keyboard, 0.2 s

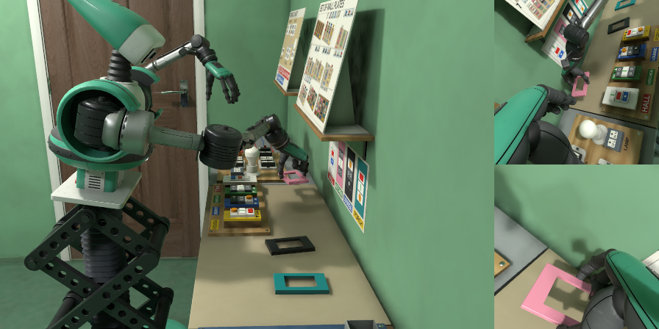R 157 474 1455, -3 98 19, 97 -1 24, 45, tips 15 6 124, 15 87 125, 6 45 64, -10 41 57, -22 41 52. L -102 245 1637, 2 100 0, -73 1 68, 96, tips 15 12 123, 21 -106 124, 4 -106 125, -13 -107 122, -28 -104 102. Base. Camera 546, 0 29 96, 100 0 0

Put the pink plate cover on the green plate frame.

R> a42 r16 s18 q18 l2 x15
